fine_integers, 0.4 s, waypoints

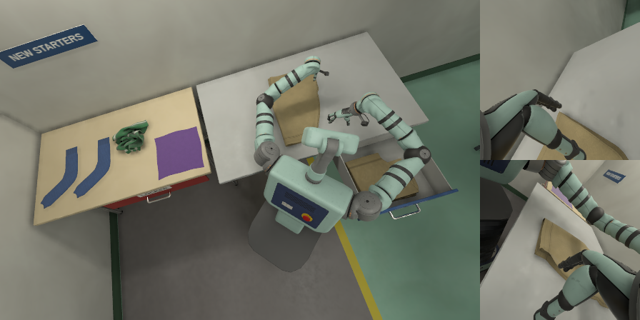R 511 28 892, 2 -5 -100, -27 96 -5, 78, tips 13 -7 104, 18 82 106, 3 85 105. L 754 273 888, 10 -4 -99, -96 -27 -8, 78, tips 13 6 105, 18 -82 106, 3 -86 105. Base. Camera -200 -12 1986, 24 31 -92, 54 -83 -14
51113,2760,89235,-4248,31035,-802,7770,1307,-672,10435,1765,8182,10644,330,8534,10540,75351,27302,88752,-24787,18817,-1638,7753,1313,627,10457,1764,-8213,10636,329,-8558,10517,0,0,0

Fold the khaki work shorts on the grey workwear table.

51062,2757,89256,-4268,31028,-807,7758,1312,-602,10461,1809,8504,10526,329,8510,10542,75330,27300,88780,-24797,18813,-1641,7763,1297,671,10450,1800,-8555,10478,323,-8536,10519,563,-593,506
